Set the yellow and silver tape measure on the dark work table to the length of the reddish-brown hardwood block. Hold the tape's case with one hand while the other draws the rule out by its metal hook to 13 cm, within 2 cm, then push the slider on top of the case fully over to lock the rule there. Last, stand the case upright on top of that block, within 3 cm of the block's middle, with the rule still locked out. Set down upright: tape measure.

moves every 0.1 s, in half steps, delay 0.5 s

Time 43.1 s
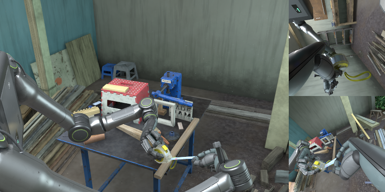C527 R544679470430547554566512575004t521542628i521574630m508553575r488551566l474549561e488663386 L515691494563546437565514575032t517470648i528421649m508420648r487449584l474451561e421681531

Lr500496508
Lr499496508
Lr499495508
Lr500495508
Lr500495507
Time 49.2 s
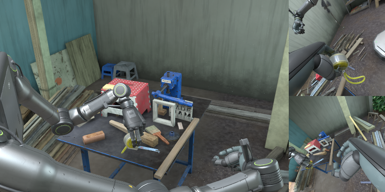C527 R560669458430547554566512574012t520535629i521577630m508552588r488548578l474546571e500645383 L482706540507600503458500591032t515469648i528420649m508419649r488449567l474451560e395684551

L438524588523434539500
L436522588526434532500
L436520590529432527500
L436518588532430523500
L438516586535430516500t505463486m498520492
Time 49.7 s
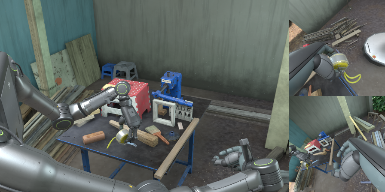C527 R560669458430547554566512574012t520535629i521577630m508552588r488548578l474546571e500645383 L469712558467594509431469566032t515468648i528420649m508419649r488449567l474451560e394681557

L437514582539432512500
L437512580540432509500
L438508578542432507500
L438508578543432505500
L438508578543434505500
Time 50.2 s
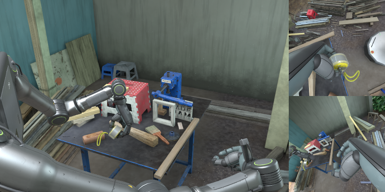C527 R560669458430547554566512574012t520535628i521577630m508552588r488548578l474546571e500645383 L456717576445583503419445520032t515468648i528419649m508419649r488449567l474451560e387679564

L438508578545434504500
L438508578543434505500
L438510578543434505500
L438508578543434505500
L438508578545434504500
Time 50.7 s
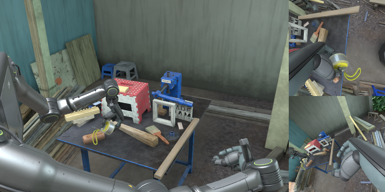C527 R559669458430547554566512574012t520535628i521577630m508552588r488548578l474546571e500645383 L443719592439580497426442466032t515468648i528419649m507419649r488449567l474451560e377678568

L438508578545432504500
L438508578543432505500
L438508576543432505500
L438510576543434505500
L438516576543436505500
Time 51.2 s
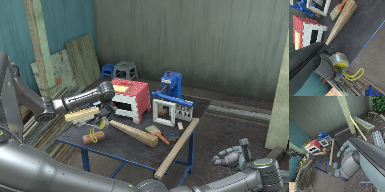C527 R559669458430547554566512574012t520535628i521577630m508552588r488548578l474546571e500645383 L431722608440579492455458422032t515468648i528419649m507419649r488449567l474451560e370677569

L448514562535446504500
L466508538523466502500
hold
hold
L499496496502500502500
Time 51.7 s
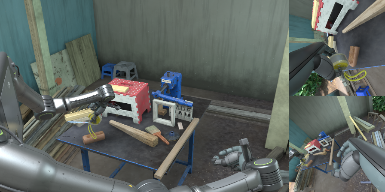C527 R559669458430547554566512574012t520535629i521577630m508552588r488548578l474546571e500645383 L419725624443581487499484401032t516468648i528419649m507419649r488449567l474451561e370676571

hold
hold
hold
hold
hold
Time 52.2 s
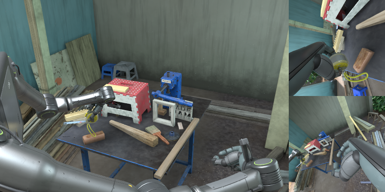C527 R559669458430547554566512574012t520535628i521577630m508552588r488548578l474546571e500645383 L414727631444582486519497402032t516468648i528419649m507419649r488449567l474451560e372675572

hold
L501496496
hold
Lt503463487i498520494m500519493
hold
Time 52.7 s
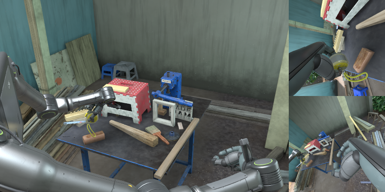C527 R560669458430547554566512574012t520535628i521577630m508552588r488548578l474546571e500645383 L414727631444582487519497402032t516468648i528419649m507419649r488449567l474451560e372675572

hold
hold
L492528503504494499500
L489560508506490499500
L489576508
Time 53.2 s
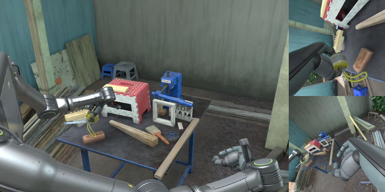C527 R559669458430547554566512574012t520535629i521577630m508552588r488548578l474546571e500645383 L414727631444582487519497402032t515469648i528420649m508419649r488449567l474451560e373675572

L494564503
L498538500
L500514498502500500500
hold
hold
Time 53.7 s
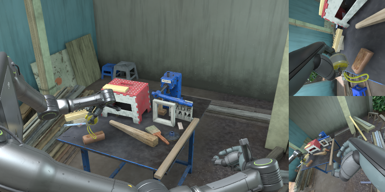C527 R559668458430547554566512574012t520535629i521577630m508552588r488548578l474546571e500645383 L413732632444582486522499402032t515469648i528420649m509419649r488449567l474451560e374676571

hold
hold
Lt505462486
hold
hold
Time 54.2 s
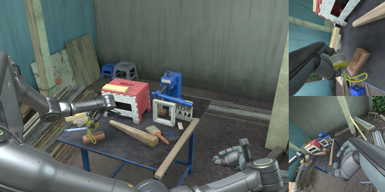C527 R559668458430547554566512574012t520535629i521577630m508552588r488548578l474546571e500645383 L413739632444582486523500403032t515469648i528420649m509419649r488449567l474451560e377677568

hold
hold
hold
hold
hold
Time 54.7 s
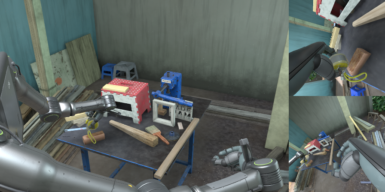C527 R560669458430547554566512574012t520535629i521577630m508552588r488548578l474546571e500645383 L413739632444582486523500403032t515469648i528420649m509419649r488449567l474451560e377677568

hold
hold
hold
L500508498
L498520498
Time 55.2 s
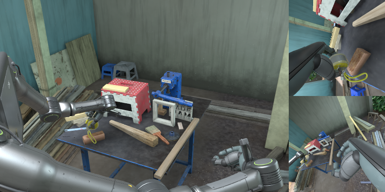C527 R559669458430547554566512574012t520535629i521577630m508552588r488548578l474546571e500645383 L413739632444582486523500403032t515469648i528420649m509419649r488449567l474451560e377677568

L500534498
L498540498502502500500
L500540498
L498534498
L500526498
L500520498
L500512498
hold
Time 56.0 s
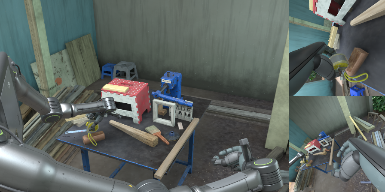C527 R559669458430547554566512574012t520535629i521577630m508552588r488548578l474546571e500645383 L413744633444582486523499403032t515469648i528420649m509419649r488449567l474451560e379678567

hold
hold
hold
hold
Lt503476494i498512497m499512496
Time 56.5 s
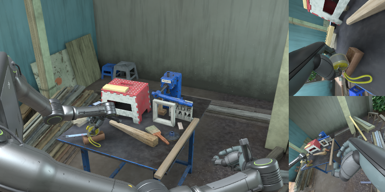C527 R559669458430547554566512574012t520535629i521577630m508552588r488548578l474546571e500645383 L413751633444582487522500403032t515469648i528420649m509419649r488449567l474451560e382679565

Lt501496499i500502499m500502499
Lt500501500i500499500m500499500
hold
Li500499500m500499500
Lt500500499i500499500m500499500
Lt500503500i500496500m500496500
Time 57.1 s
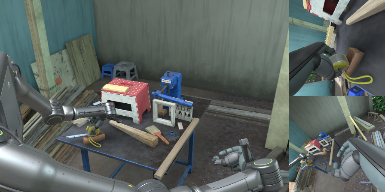C527 R559669458430547554566512574012t520535629i521577630m508552588r488548578l474546571e500645383 L413751633444582488522500403032t515469648i528420649m508419649r488449567l474451560e382679565

Lt501507500i500493500m500493500r500500503l501502503
Lt502510500i500491500m499491500r500503507l501502506
Lt502510500i500490500m499491500r500502504l501502506
Lt501508500i500492500m499492500r500502506l500501503
Lt501504500i500496500m500496500r500501506l500500502
Ll500500502
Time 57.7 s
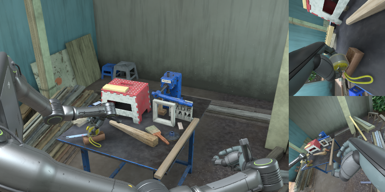C527 R559669458430547554566512574012t520535629i521577630m508552588r488548578l474546571e500645383 L413751633444582487522500403041t515473648i528415649m509415649r488449567l474451561e382679565

Ll500500502
L502494498l500500502
L508484499l500500502
L516470501
L527454505l501500501
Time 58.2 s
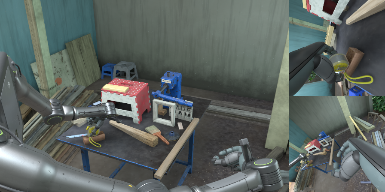C527 R559669458430547554566512574012t520535629i521577630m508552588r488548578l474546571e500645383 L413751633444582487522500403064t517485648i528404649m508403650r488452577l474453567e382679565

L534440506
L540428507
L544416509
L544406509
L542402509
L540404507
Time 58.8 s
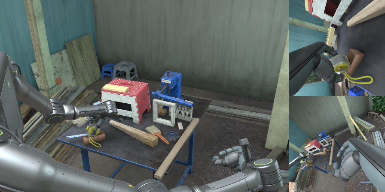C527 R559669458430547554566512574012t520535629i521577630m508552588r488548578l474546571e500645383 L416748633444582488522500403064t518485648i528404649m508403650r488452578l474453570e383678566

L536416506
L527434503
L518452501
L508472501
hold
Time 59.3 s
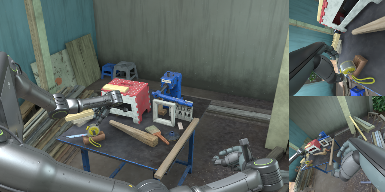C527 R560669458430547554566512574012t520535629i521577630m508552588r488548578l474546571e500645383 L424732635444582488522500403064t518485648i528404649m508403650r488452578l475453571e387673570

hold
hold
hold
hold
hold
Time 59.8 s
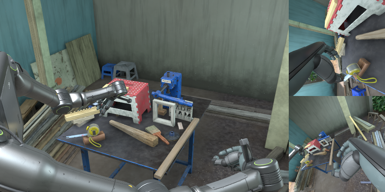C527 R560669458430547554566512574012t520535629i521577630m508552588r488548578l474546571e500645383 L430719637444582487522500403064t518485648i528404649m508403650r488452578l475453571e391669573

hold
hold
hold
hold
hold
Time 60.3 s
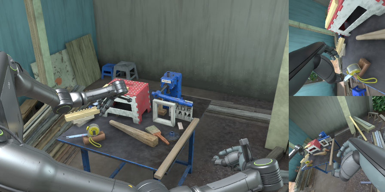C527 R559669458430547554566512574012t520535629i521577630m508552588r488548578l474546571e500645383 L430719637444582487522500403064t518485648i528404649m508403650r488452578l475453571e391669573

hold
hold
hold
hold
hold
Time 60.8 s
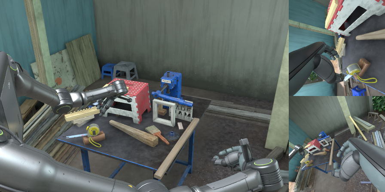C527 R559669458430547554566512574012t520535629i521577630m508552588r488548578l474546571e500645383 L430719637444582487522500403064t518485648i528404649m508403650r488452578l475453571e391669573

done
